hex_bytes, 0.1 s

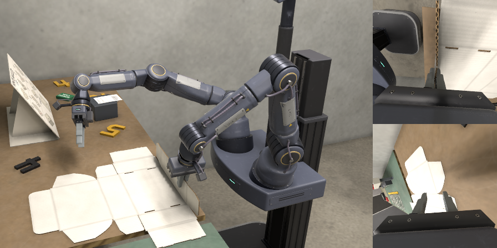R -363 737 1369, 8 74 -67, -8 67 74, 40. L 2 791 1203, -15 93 34, -92 0 -38, 3. Base. Camera 844, 1 43 90, 100 -2 0

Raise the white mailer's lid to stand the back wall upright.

80C83785A84680580FA317C17F17688567FE7DDFF6800800800
